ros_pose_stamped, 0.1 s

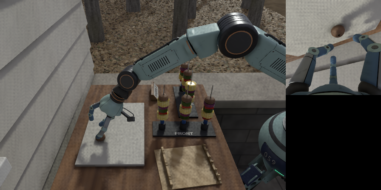R 641 -355 67, 48 -21 -85, 86 29 42, 55, tips 0 -8 147, 53 31 147, -33 19 147. Base. Camera 724 313 656, -31 -76 -57, -92 38 -1
pose: {position: {x: 0.6407, y: -0.3551, z: 0.0674}, orientation: {x: 0.590, y: 0.759, z: 0.067, w: 0.267}}
gripper: {position: 0.0553}
thumb: {thumb_x: 0.0000, thumb_y: -0.0079, thumb_z: 0.1467}
index: {index_x: 0.0530, index_y: 0.0310, index_z: 0.1467}
middle: {middle_x: -0.0326, middle_y: 0.0186, middle_z: 0.1468}
base: {forward: 0.0000, left: 0.0000, turn_left: 0.000}

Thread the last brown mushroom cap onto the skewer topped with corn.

pose: {position: {x: 0.6407, y: -0.3551, z: 0.0614}, orientation: {x: 0.590, y: 0.759, z: 0.067, w: 0.267}}
gripper: {position: 0.0550}
thumb: {thumb_x: 0.0000, thumb_y: -0.0080, thumb_z: 0.1468}
index: {index_x: 0.0531, index_y: 0.0310, index_z: 0.1466}
middle: {middle_x: -0.0329, middle_y: 0.0186, middle_z: 0.1469}
base: {forward: -0.0001, left: -0.0001, turn_left: 0.000}
